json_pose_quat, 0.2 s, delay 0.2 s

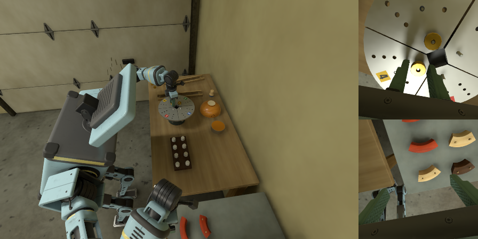R 420 -362 1025, 1 0 -100, 0 -100 0, 110. L 511 351 942, 0 0 -100, 21 -98 0, 33. Base. Camera 429 -549 1769, 10 66 -74, 99 -15 0
{"right": {"position": [0.420, -0.362, 1.025], "rotation": [0.001, -1.000, 0.000, -0.004], "gripper": 0.110}, "left": {"position": [0.511, 0.351, 0.942], "rotation": [0.001, 0.995, 0.103, -0.001], "gripper": 0.033}, "base": [0.000, 0.000, 0.000]}

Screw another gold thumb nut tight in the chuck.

{"left": {"position": [0.511, 0.352, 0.942], "rotation": [0.001, 0.836, 0.549, 0.000]}}
